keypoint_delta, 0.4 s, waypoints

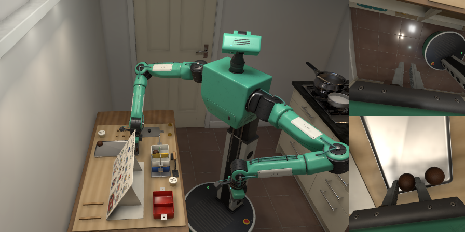R -235 1272 1432, -9 100 1, -1 -1 100, 37. L 288 1066 840, 0 100 0, -8 0 100, 14. Base. Camera 1308, 1 57 82, 100 -2 0

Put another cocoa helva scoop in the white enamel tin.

R541361480501501506499500497 L500500500 B500500500
